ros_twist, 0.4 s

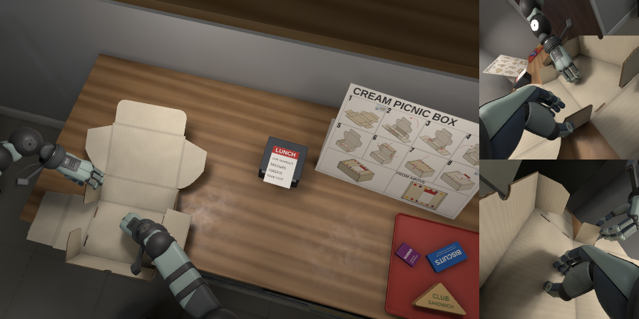R 517 20 875, 0 1 -100, 30 95 1, 29, tips 13 19 104, 18 59 105, 4 62 105, -10 63 102. L 590 175 958, -9 -1 -100, -10 100 0, 29, tips 13 -19 104, 17 -60 105, 3 -62 105, -11 -60 102. Base. Camera 406 -318 1952, 35 11 -93, 30 -95 0

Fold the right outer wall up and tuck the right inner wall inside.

right_twist: {linear: {x: -0.001, y: 0.001, z: 0.000}, angular: {x: 0.00, y: 0.00, z: 0.00}}
right_gripper: {position: 0.032}
right_thumb: {thumb_x: 0.000, thumb_y: 0.000, thumb_z: 0.000}
right_index: {index_x: 0.000, index_y: 0.000, index_z: 0.000}
right_middle: {middle_x: 0.000, middle_y: 0.000, middle_z: 0.000}
right_ring: {ring_x: 0.000, ring_y: 0.000, ring_z: 0.000}
left_twist: {linear: {x: 0.001, y: -0.005, z: -0.057}, angular: {x: 0.00, y: 0.00, z: 0.00}}
left_gripper: {position: 0.017}
left_thumb: {thumb_x: 0.000, thumb_y: -0.011, thumb_z: 0.000}
left_index: {index_x: 0.000, index_y: 0.013, index_z: 0.000}
left_middle: {middle_x: 0.000, middle_y: 0.013, middle_z: 0.000}
left_ring: {ring_x: 0.000, ring_y: 0.010, ring_z: 0.000}
cmd_vel: {linear: {x: 0.000, y: 0.000}, angular: {z: 0.000}}
